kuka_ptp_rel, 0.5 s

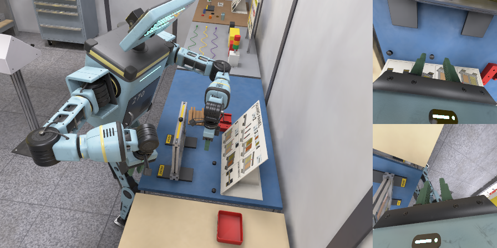R joints 119 79 -97 122 -75 104 74, 318 -384 229, -30 0 -95, -47 -87 14, 24. L joints 100 13 -92 91 82 -86 -86, 457 6 122, -1 0 -100, -27 96 1, 44. Torso joints 467. Base. Camera 775 -950 1043, -33 71 -63, 88 46 6

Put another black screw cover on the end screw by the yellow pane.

L: PTP_REL {A1 -5.16, A2 -1.75, A3 -1.18, A4 -11.84, A5 -3.62, A6 4.56, A7 2.27}
L: GRIP(44.0)
